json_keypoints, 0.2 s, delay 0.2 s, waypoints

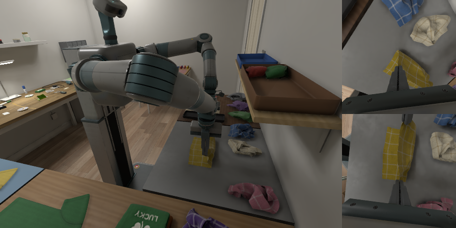R 551 -148 849, 0 10 -99, 100 1 0, 2. L 543 65 850, 0 -23 -97, 73 -66 16, 2. Camera 591 -769 1377, -27 85 -46, 96 28 -5
{"right": {"points": [551.0, -160.0, 968.1, 540.4, -147.7, 848.7, 562.1, -147.4, 848.8]}, "left": {"points": [542.3, 92.1, 967.2, 550.8, 57.5, 852.1, 534.8, 72.0, 848.6]}}

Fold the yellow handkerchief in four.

{"right": {"points": [521.9, -158.5, 940.4, 512.0, -146.0, 821.0, 532.0, -146.0, 821.1]}, "left": {"points": [508.6, 86.5, 940.7, 516.6, 58.5, 823.8, 500.2, 73.2, 821.2]}}
